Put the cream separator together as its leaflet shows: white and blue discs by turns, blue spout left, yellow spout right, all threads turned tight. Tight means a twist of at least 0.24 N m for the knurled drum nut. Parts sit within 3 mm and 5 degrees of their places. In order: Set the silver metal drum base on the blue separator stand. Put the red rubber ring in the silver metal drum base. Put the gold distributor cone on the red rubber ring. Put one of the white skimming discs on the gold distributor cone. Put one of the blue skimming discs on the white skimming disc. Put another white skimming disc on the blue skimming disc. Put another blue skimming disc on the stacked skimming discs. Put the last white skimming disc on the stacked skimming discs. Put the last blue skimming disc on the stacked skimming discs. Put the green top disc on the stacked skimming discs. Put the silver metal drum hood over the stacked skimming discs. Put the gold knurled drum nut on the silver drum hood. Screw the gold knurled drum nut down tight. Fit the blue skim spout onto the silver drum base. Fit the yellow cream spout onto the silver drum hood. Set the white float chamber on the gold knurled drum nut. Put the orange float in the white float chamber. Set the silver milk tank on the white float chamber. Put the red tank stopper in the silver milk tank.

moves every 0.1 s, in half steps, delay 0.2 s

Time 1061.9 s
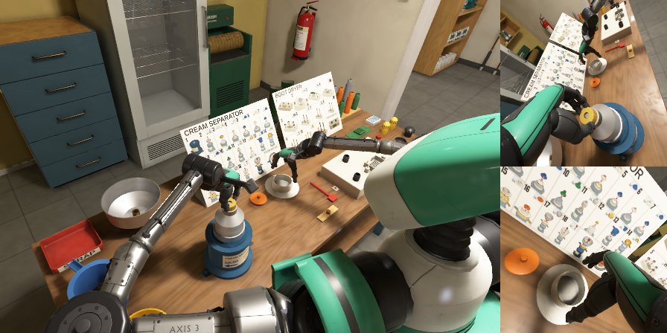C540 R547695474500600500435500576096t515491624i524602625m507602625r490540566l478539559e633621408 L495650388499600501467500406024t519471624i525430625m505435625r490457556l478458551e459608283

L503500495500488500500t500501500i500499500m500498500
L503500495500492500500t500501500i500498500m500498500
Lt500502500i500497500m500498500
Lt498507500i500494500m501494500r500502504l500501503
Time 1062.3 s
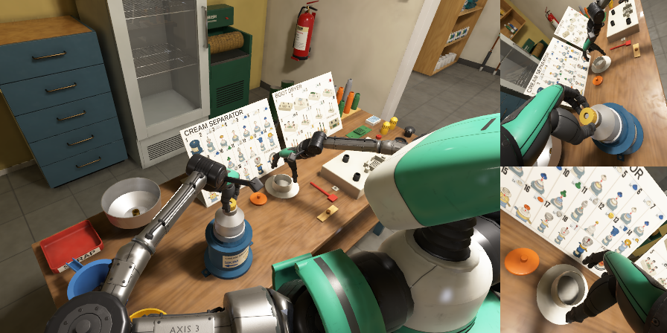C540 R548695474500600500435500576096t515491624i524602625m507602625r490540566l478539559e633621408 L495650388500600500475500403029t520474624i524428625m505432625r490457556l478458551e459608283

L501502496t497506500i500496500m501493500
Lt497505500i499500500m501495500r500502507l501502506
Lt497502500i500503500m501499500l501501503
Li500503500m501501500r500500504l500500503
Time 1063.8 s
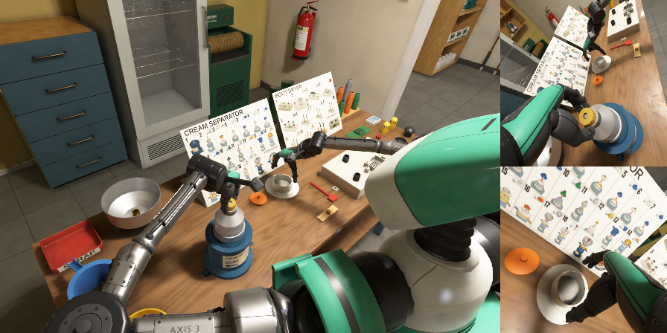C540 R548695474500600500435500576096t515491624i524602625m507602625r490540566l478539559e633621408 L495650388500600500473500404031t515476624i524430626m506430625r490459566l479461560e459608283

Lt503468486i497514494m499512493l501500497
L501502496500504500500t503468486i498518494m499515493r500500497l501499497
L500500498500506500500t503467486i497522493m500519493r500500497
L500500498500512500500r500500497l501499498
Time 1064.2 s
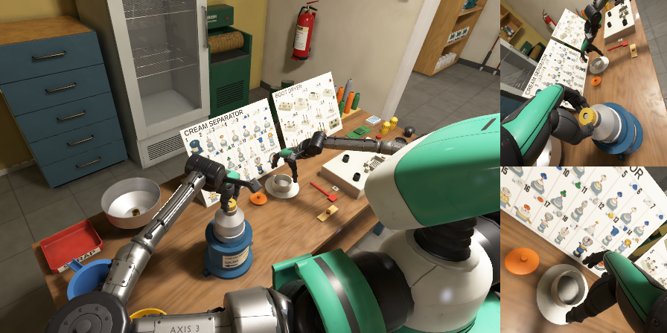C540 R548695474500600500435500576096t515491624i524602625m507602625r490540566l478539559e633621408 L495651388500600500470500404026t516472623i524430625m506432624r490459564l479461558e459609283

L501500496500518500500m500518493r500500497l500500498
L501500496500522500500l500500498
L501500496500524500500i498522493r500499497l500500498
L501500496500524500500
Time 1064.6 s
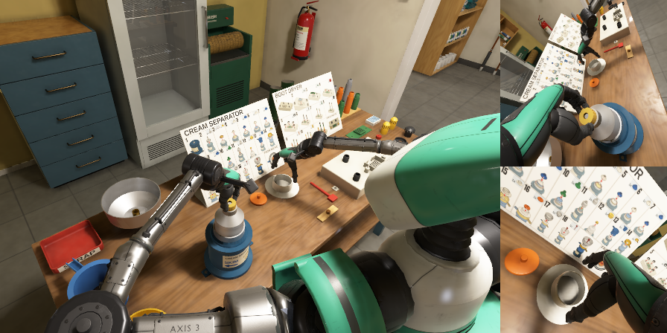C540 R548695474500600500435500576096t515491624i524602625m507602625r490540566l478539559e633621408 L495651388499600500463500407025t516472624i523431625m505433625r490459560l479460555e459609283

L501500494500524500500t501470488i498520494m500514494r500499498l500499498e500484529
L503500495500524500500t500466485i498522493m500515493
L503500495500524500500m501514494r499499499
L504500493498524500500r499499499l500499499
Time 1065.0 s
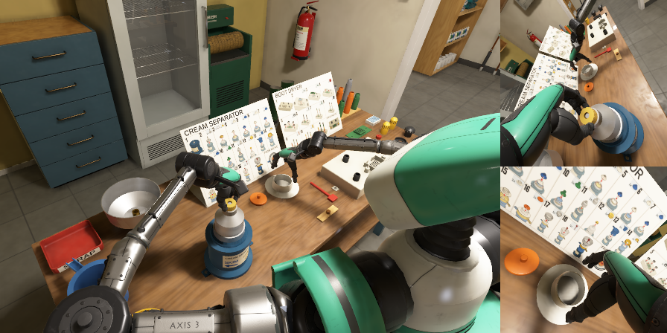C540 R548695474500600500435500576096t515491624i524602625m507602625r490540566l478539559e633621408 L495651388499600500449500414024t518472624i523430625m505435624r490459557l479460552e459608285

L504500493498524500500
L506502491500524500500t498467486r500499499
L506500491500524500500
L507500489498518500500
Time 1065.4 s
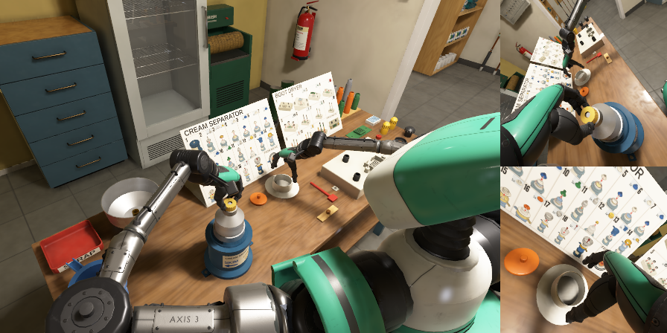C540 R547696474500600500435501576096t515491624i524602625m507602625r490541566l478539559e633621408 L495651388500600500436500423023t518471623i524430625m506435624r490458556l478458551e459607287

Lt497469487m500512495
hold
hold
Lt497484495i498512497m500506498
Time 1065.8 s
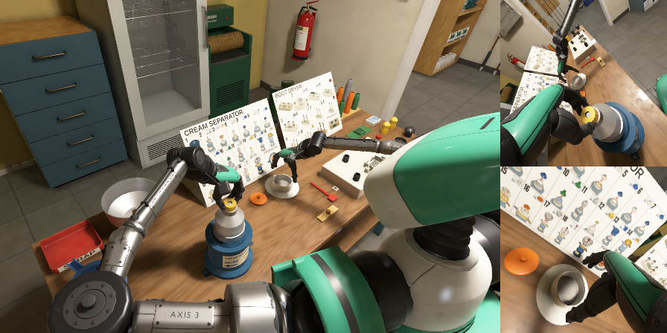C540 R547696474500600500435501576096t515491624i524602625m507602625r490540566l478539559e633621408 L495651389500600500429500430023t518471623i524430625m506436624r490457556l478458551e459606288

Lt501500500i500501500m501500500
Lt500501500i500499500m500499500
Lt500501500i501499500m500498500
Lt500501500i500499500m500499500
Lt500502500i500498500m500499500
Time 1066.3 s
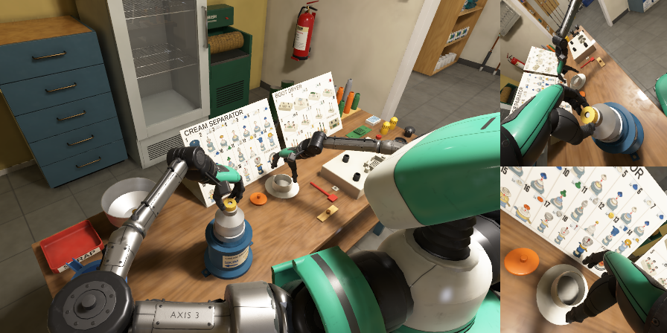C540 R547695474500600500435501576096t515491624i524602625m507602625r490540566l478539559e633621408 L495650388500600500429500430027t519473624i524428626m505434625r490457556l478458551e459606288

Lt499510500i500493500m501492500r500501504l500501503
Lt498509501m501491500
Lt498506500i500498499m502491499r500502507l501502506
Lt498502500i499502500m501498500l500501503
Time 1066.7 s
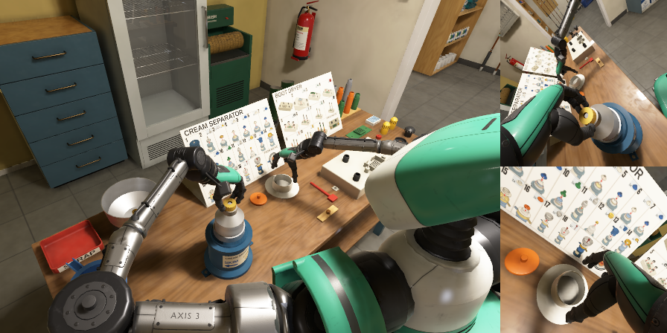C540 R548695474500600500435500576096t515491624i524602625m507602625r490540566l478539559e633621408 L495650388500600500428500431034t518476624i524424626m505429625r490457557l478459551e459606288

Lm500501500r500499503l500500503
Lr500500502l500500502
L500490498i500501500r500500502
L500472498
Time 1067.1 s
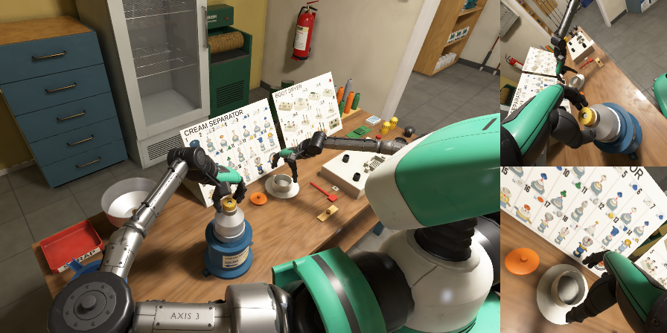C540 R548695474500600500435500576096t515491624i524602625m507602625r490540566l478539559e633621408 L495650387500600500428500431045t516483624i524423626m507423625r490459563l478460557e459606288

L493456494r500501501l501500501
L480450489500500502500r500501501
L453460479497502505500e502484509
L425482469494502507500l500501501
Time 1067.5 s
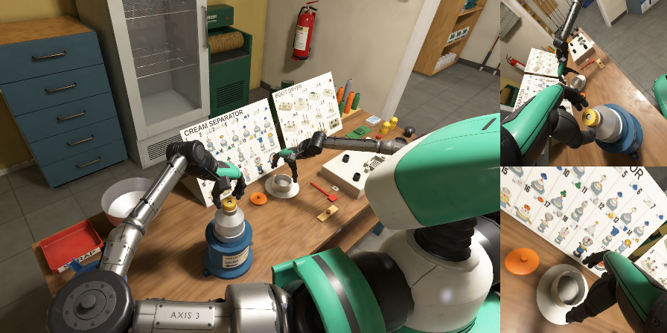C540 R548695474500600500435500576096t515491624i524602625m507602625r490540566l478539559e633621408 L495646387500600500428500431044t516483624i524424626m506424625r490459565l478460558e459605289

L404506462492502507500
L398524459492502507500
L398534459492502507500
L400540459492502508500
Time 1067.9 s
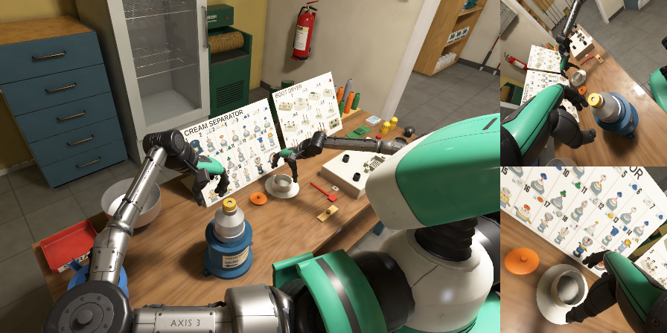C540 R548695474500600500435500576096t515491624i524602625m507602625r490540566l478539559e633621408 L481641382496600497427495432044t516483624i524424626m506424625r490460566l479461560e459606285

L404546460492502508500
L406550463494502509500
L408554463494502509500
L408556461494502509500
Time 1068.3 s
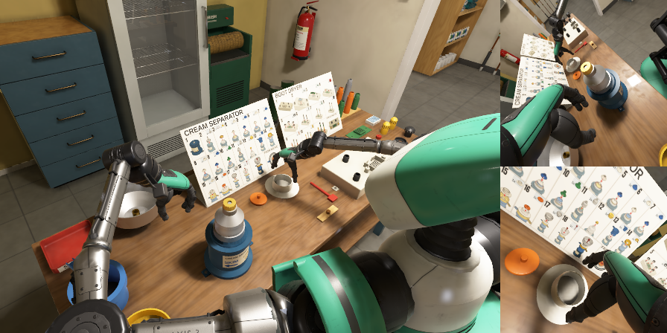C540 R548695474500600500435500576096t515491624i524602625m507602625r490540566l478539559e633621408 L461648375492599492427489433044t516483624i524424626m506424625r490460566l478461560e459610281

L412560462492502508500
L414564464492502508500
Re480514498 L421568468494502509500e493488541
L427572469494502507500
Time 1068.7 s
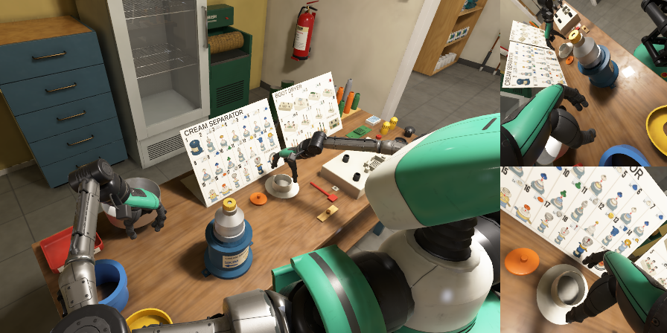C540 R548695474500600500435500576096t515491624i524602625m507602625r490540566l478539559e633621408 L442659368487598488426482435044t516483624i524424626m506424625r490460566l478461560e459612280

L440572474496502507500
L464574480496500507500
L484556488497500505500
L495528493
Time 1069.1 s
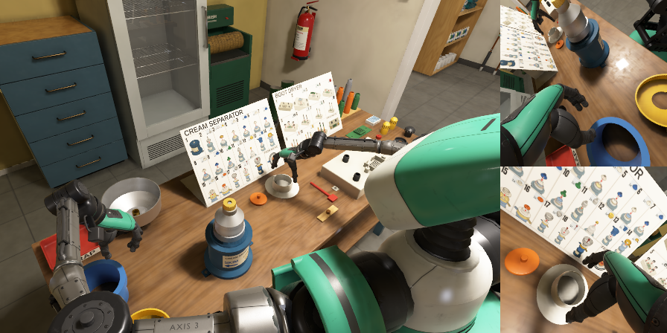C540 R548695474500600500435500576096t515491624i524602625m507602625r490540566l478539559e633621408 L427674362483597484426477437044t516483624i524424626m506424625r490460566l478461560e459611284

hold
hold
hold
hold
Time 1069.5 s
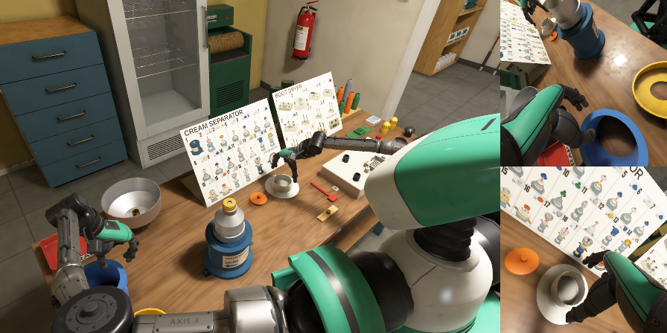C540 R548695474500600500435500576096t515491624i524602625m507602625r490540566l478539559e633621408 L424681361480597483427474437044t516483624i524424626m506424625r490460566l478461560e459612286

hold
L505498497
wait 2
L503500497
hold
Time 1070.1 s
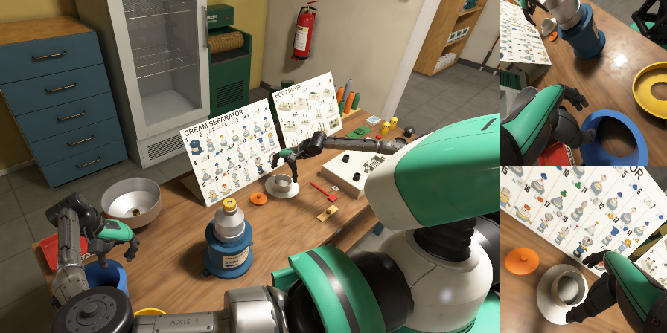C540 R548695474500600500435500576096t515491624i524602625m507602625r490540566l478539559e633621408 L424681361480597483427474437044t516483624i524424626m506424625r490460566l478461560e459612285

hold
L505526497t499495500i500506499m500504500
L506550499i500506499
L507560497t500496500i500505500m500504500
L507550497t500496500i500503500m500504500
L505536497i500503500m500504500
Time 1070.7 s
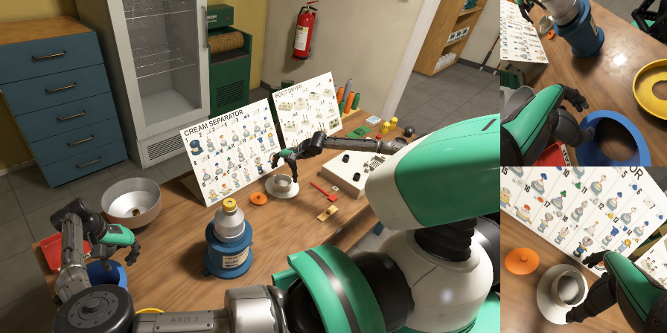C540 R548695474500600500435500576096t515491624i524602625m507602625r490540566l478539559e633621408 L425687362480597483427474437036t515479624i524429625m506427625r490460566l478461560e458613287

L505522497t500497500i500504500m500504500
L503508497t500496500m500504500
Lt500496500i500504500m500504500
Lt500496500i500504500m500504500
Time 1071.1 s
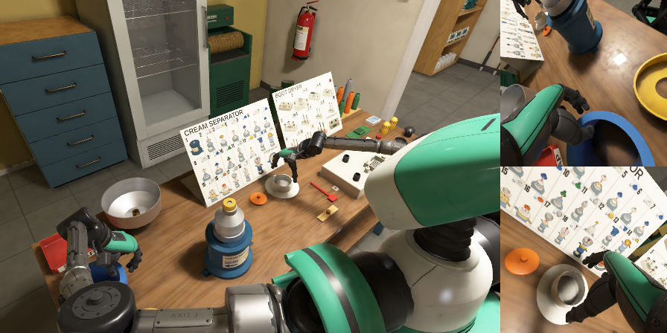C540 R548695474500600500435500576096t515491624i524602625m507602625r490540566l478539559e633621408 L425693362480597483427474437028t515475624i524433625m506432625r490460566l478461560e458614289

Lt500496500i500504500m500504500
L503500497t500496500i500504500m500504500
Lt500496500i500504500m500504500
Lt500496500i500504500m500504500
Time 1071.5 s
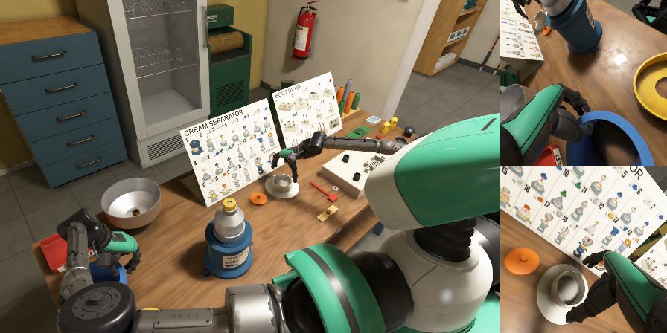C540 R548695474500600500435500576096t515491624i524602625m507602625r490540566l478539559e633621408 L425693362480597483427474437018t515470624i524438625m506437625r490460566l478461560e458614289

Lt500496500i500504500m500504500
Lt500501500i500499500m500504500
Li500499500m500505500
L503494497t500495499i500503500m500501500
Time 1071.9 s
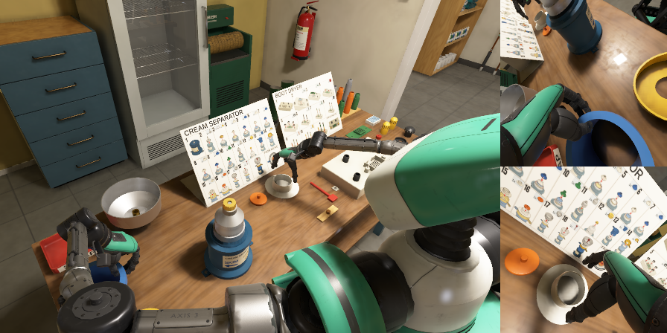C540 R548695474500600500435500576096t515491624i524602625m507602625r490540566l478539559e633621408 L425693362480597483427474437011t515468625i524441626m506442625r490460566l478461560e458614289

L503486497t501488497i499506498m500502498r500499498l501499498
L503466497500498500500t501483495i499508497m500504497r500500497
L506446499500492500500t501484495m499506497r500500497l501500497
L519426508500482500500r500500497l500500497
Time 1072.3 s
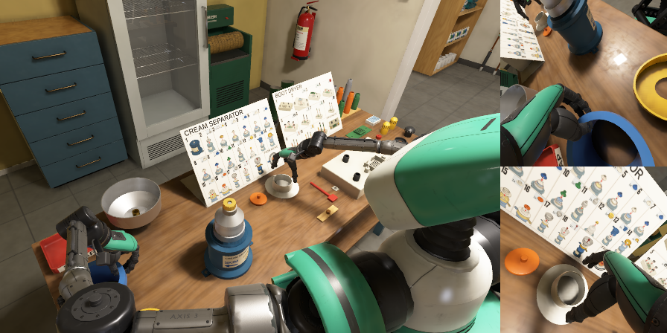C540 R547695474500600500435500576096t515491624i524602625m507602625r490540566l478539559e633622408 L425692362480597483427474437010t515467625i524442625m506442625r490460565l479461559e458614288

L531416517500472500500r500500497
L545408526500466500500r500500497l500500498
L554408533500462500500m500506497r500500497l501499498
L561408538500460500500
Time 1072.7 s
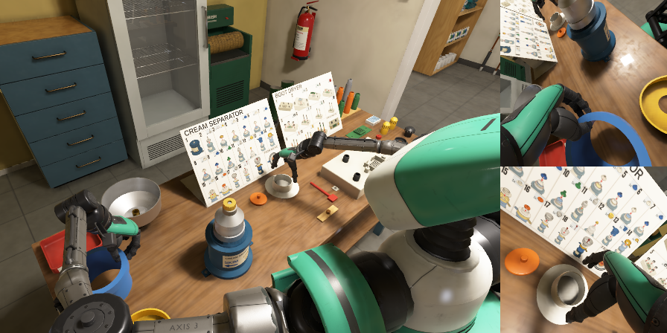C540 R548695474500600500435500576096t515491624i524602625m507602625r490540566l478539559e633621408 L429677365483597481437474427009t514467624i524442625m506443625r490460561l479460555e459613284

L563412539500460500500t503485495r500499497l500499498
L567414539500462500500
L567416541500462500500
L571416542500460498500i498507498r499499499l500499499
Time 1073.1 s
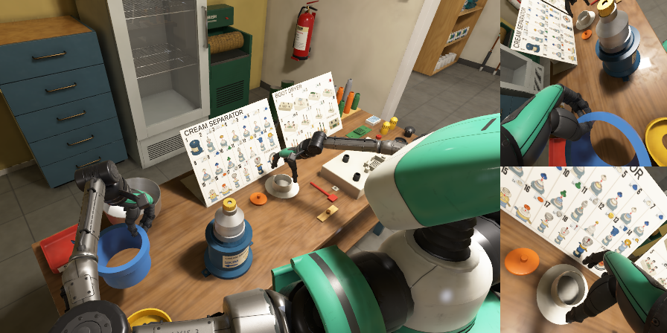C540 R548695474500600500435500576096t515491624i524602625m507602625r490540566l478539559e633621408 L441659372488597477459474413009t515467624i524442625m506443625r490459558l479459553e459611281

L570418544500460498500e498458553
L574422545500462498500e500452557
L574424545498462500500r500498499l500500499e502448564
L576428546498460500500e506446573
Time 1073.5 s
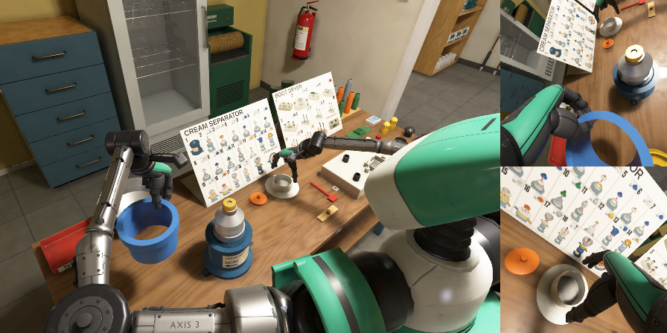C540 R548695474500600500435500576096t515491624i524602625m507602625r490541566l478539559e633621408 L455642381495597475483474405009t515466624i524442625m506443625r490458557l478458552e459607285

L577430548500460500500e512442576
L581436549500460500500e518440578
L583442549500462500500e525438583
L587462552500462498500e530442589
